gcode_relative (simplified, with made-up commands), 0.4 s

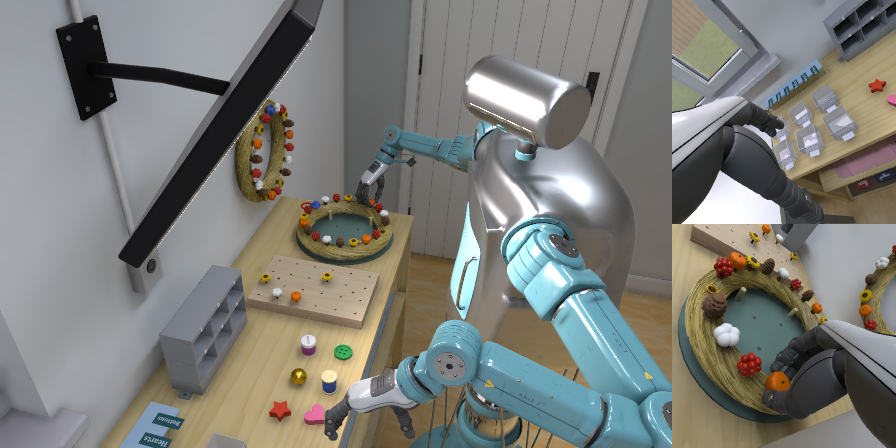R 339 -616 43, 0 0 -100, 79 61 0, 22, tips 16 27 124, 25 64 125, 5 66 125. L 323 441 273, 0 0 -100, -100 0 0, 96, tips 15 12 123, 21 -106 124, 4 -106 125. Base. Camera 333 990 1026, 6 -83 -56, -100 -7 -1

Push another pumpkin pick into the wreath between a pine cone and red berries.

T1 G91 G1 X1.6 Y5.9 Z19.8 A0.0 B0.0 C0.0 S33.9
T1 M100 (thumb) -0.9 -7.0 0.4
T1 M100 (index) -0.3 6.4 0.2
T1 M100 (middle) 0.5 6.5 0.2
